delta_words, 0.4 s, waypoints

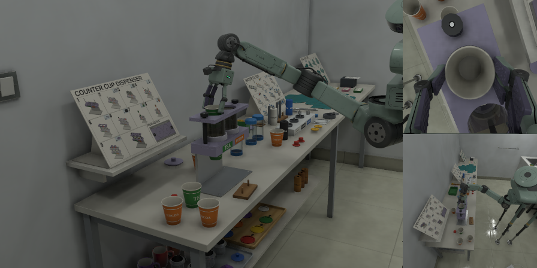R 34 357 1504, -25 95 -19, -61 -1 79, 68. Base. Camera 682, -1 29 96, 100 4 0

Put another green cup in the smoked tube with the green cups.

R up 1 tipaway 0 open 16 B501500500
